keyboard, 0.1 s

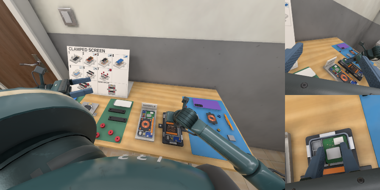R 178 483 327, 8 82 57, 99 0 -15, 31. L -234 263 345, 89 7 45, 46 -17 -87, 110. Base. Camera 513, 0 68 73, 100 0 0

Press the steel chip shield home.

R> r2 s1 k2 j1 x3
